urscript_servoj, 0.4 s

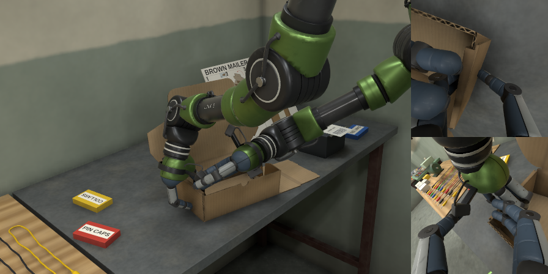R joints -29 -5 66 107 -53 2, 449 111 111, 66 61 -44, 48 -79 -38, 48, tips 0 -35 146, 12 30 146, -12 30 146. L joints -18 14 58 -25 -76 -74, 507 92 26, -3 -27 -96, 16 95 -28, 6, tips 0 4 144, 12 -16 145, -12 -23 144. Torso joints 797. Base. Camera -101 785 575, 57 -73 -38, -80 -60 -5
servoj([-0.5038, -0.0790, 1.1453, 1.8625, -0.9176, 0.0383]) # right
rq_move(158) # right
set_thumb([0.000, -0.035, 0.146]) # right
set_index([0.012, 0.030, 0.146]) # right
set_middle([-0.012, 0.030, 0.146]) # right
servoj([-0.3107, 0.2439, 1.0096, -0.4320, -1.3215, -1.3000]) # left
rq_move(243) # left
set_thumb([0.000, 0.004, 0.144]) # left
set_index([0.012, -0.016, 0.145]) # left
set_middle([-0.012, -0.023, 0.144]) # left
set_torso([0.797])
set_base([0.000, 0.000, 0.0000])

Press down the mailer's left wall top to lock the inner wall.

servoj([-0.5033, -0.0460, 1.0680, 1.9017, -0.9243, -0.0139]) # right
rq_move(193) # right
set_thumb([0.000, -0.028, 0.146]) # right
set_middle([-0.012, 0.029, 0.146]) # right
servoj([-0.3130, 0.2189, 1.0352, -0.4381, -1.3004, -1.2762]) # left
rq_move(254) # left
set_thumb([0.000, 0.001, 0.143]) # left
set_index([0.012, -0.007, 0.142]) # left
set_middle([-0.012, -0.022, 0.143]) # left
set_base([0.000, 0.000, 0.0002])
